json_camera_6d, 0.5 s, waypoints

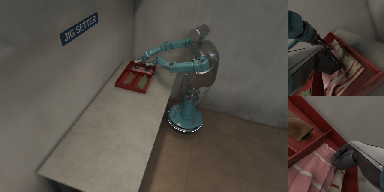R -86 -340 2291, -8 74 66, -96 -25 16, 0, tips 15 46 122, 22 58 125, 4 57 124. L 47 -312 2277, -15 72 67, 93 34 -16, 0, tips 15 -43 122, 20 -55 124, 4 -53 124. Base. Camera 1292, 6 -75 -66
{"right": {"position": [-0.086, -0.340, 2.291], "rotation": [-0.284, 0.621, -0.731, -0.956, -0.247, 0.161], "gripper": 0.000, "thumb": [0.015, 0.046, 0.122], "index": [0.022, 0.058, 0.125], "middle": [0.004, 0.057, 0.124]}, "left": {"position": [0.047, -0.312, 2.277], "rotation": [0.339, -0.603, 0.722, 0.929, 0.335, -0.156], "gripper": 0.000, "thumb": [0.015, -0.043, 0.122], "index": [0.020, -0.055, 0.124], "middle": [0.004, -0.053, 0.124]}, "base": [0.000, 0.000, 0.000]}

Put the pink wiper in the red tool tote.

{"right": {"position": [-0.086, -0.338, 2.292], "rotation": [-0.284, 0.620, -0.731, -0.955, -0.247, 0.162], "gripper": 0.000, "thumb": [0.017, 0.061, 0.115], "index": [0.020, 0.046, 0.120], "middle": [0.005, 0.052, 0.122]}, "left": {"position": [0.049, -0.311, 2.276], "rotation": [0.339, -0.606, 0.719, 0.931, 0.324, -0.165], "gripper": 0.000, "thumb": [0.016, -0.038, 0.124], "index": [0.021, -0.057, 0.125], "middle": [0.004, -0.058, 0.125]}, "base": [0.000, 0.000, 0.000]}
